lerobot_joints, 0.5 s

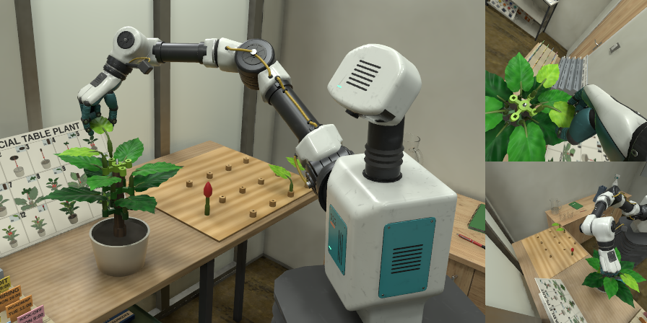R joints -21 129 58 -16 63 120, 534 -493 355, -1 -7 -100, 89 45 -4, 21, tips 15 20 124, 15 69 125, 7 44 64, -10 42 57, -22 41 52. Torso joints 273. Base. Camera 465 776 823, -21 -89 -40, -98 20 6
{"j1.pos": -21.3, "j2.pos": 129.1, "j3.pos": 57.9, "j4.pos": -16.5, "j5.pos": 62.7, "j6.pos": 119.5, "grip.pos": 22, "thumb_x.pos": 15.1, "thumb_y.pos": 20.1, "thumb_z.pos": 124.3, "index_x.pos": 15.1, "index_y.pos": 68.7, "index_z.pos": 125.0, "middle_x.pos": 6.6, "middle_y.pos": 44.4, "middle_z.pos": 64.4, "ring_x.pos": -10.3, "ring_y.pos": 41.6, "ring_z.pos": 57.5, "little_x.pos": -21.7, "little_y.pos": 41.2, "little_z.pos": 52.1, "t1.pos": 272.6, "forward.pos": 0.0, "left.pos": 0.0, "turn_left.pos": 0.0}

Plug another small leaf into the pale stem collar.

{"j1.pos": -21.3, "j2.pos": 128.2, "j3.pos": 59.2, "j4.pos": -17.2, "j5.pos": 61.3, "j6.pos": 119.4, "grip.pos": 6, "thumb_x.pos": 15.4, "thumb_y.pos": 26.3, "thumb_z.pos": 123.7, "index_x.pos": 15.5, "index_y.pos": 62.1, "index_z.pos": 123.9, "middle_x.pos": 6.6, "middle_y.pos": 44.5, "middle_z.pos": 64.4, "ring_x.pos": -10.5, "ring_y.pos": 41.8, "ring_z.pos": 57.4, "little_x.pos": -21.1, "little_y.pos": 40.3, "little_z.pos": 52.6, "t1.pos": 272.6, "forward.pos": 0.0, "left.pos": 0.0, "turn_left.pos": 0.0}
